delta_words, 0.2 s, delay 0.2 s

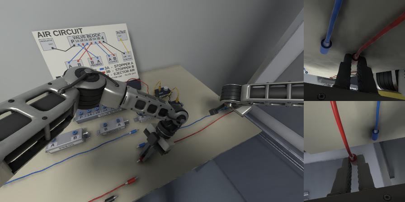R 403 404 352, 63 71 32, -45 0 89, 12. L -29 459 155, -56 71 -42, 60 0 -80, 12. Base. Head 0 45. Camera 476, 0 71 71, 100 0 0

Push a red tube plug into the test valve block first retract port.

R left 23 up 7 near 4 tipnear 2 cw 4 tipleft 4 close 12 L right 5 up 20 away 3 tipaway 1 tipright 2 close 12 B500500500
